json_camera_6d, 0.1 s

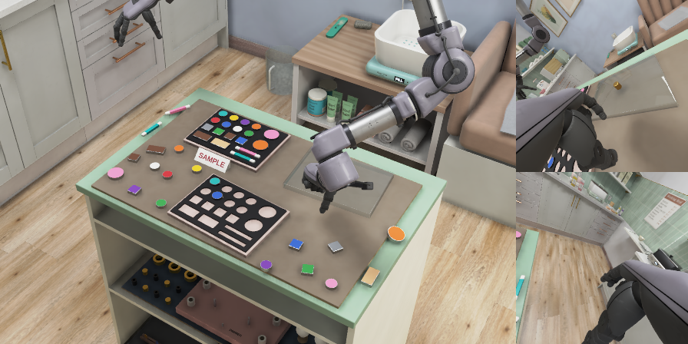R -356 -402 2020, 0 76 65, -96 19 -22, 96, tips 15 -12 123, 26 105 124, 5 106 125, -16 106 122, -40 102 103. L 158 65 1676, -13 70 70, 6 71 -70, 33, tips 15 -13 124, 23 -80 125, 5 -43 74, -11 -40 66, -27 -38 59. Base. Camera 1222, 0 -76 -65
{"right": {"position": [-0.356, -0.402, 2.020], "rotation": [0.289, 0.624, -0.726, -0.957, 0.186, -0.221], "gripper": 0.096, "thumb": [0.015, -0.012, 0.123], "index": [0.026, 0.105, 0.124], "middle": [0.005, 0.106, 0.125], "ring": [-0.016, 0.106, 0.122], "little": [-0.040, 0.102, 0.103]}, "left": {"position": [0.158, 0.065, 1.676], "rotation": [0.989, 0.054, 0.135, 0.057, 0.709, -0.703], "gripper": 0.033, "thumb": [0.015, -0.013, 0.124], "index": [0.023, -0.080, 0.125], "middle": [0.005, -0.043, 0.074], "ring": [-0.011, -0.040, 0.066], "little": [-0.027, -0.038, 0.059]}, "base": [0.000, 0.000, 0.000]}

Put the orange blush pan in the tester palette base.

{"right": {"position": [-0.357, -0.402, 2.020], "rotation": [0.289, 0.625, -0.725, -0.957, 0.185, -0.222], "gripper": 0.096, "thumb": [0.015, -0.012, 0.123], "index": [0.026, 0.105, 0.124], "middle": [0.005, 0.106, 0.125], "ring": [-0.016, 0.106, 0.122], "little": [-0.040, 0.102, 0.103]}, "left": {"position": [0.213, 0.074, 1.665], "rotation": [0.988, 0.125, 0.091, -0.026, 0.716, -0.698], "gripper": 0.033, "thumb": [0.015, -0.013, 0.124], "index": [0.023, -0.079, 0.126], "middle": [0.005, -0.044, 0.073], "ring": [-0.011, -0.040, 0.065], "little": [-0.027, -0.037, 0.059]}, "base": [0.000, 0.000, 0.000]}
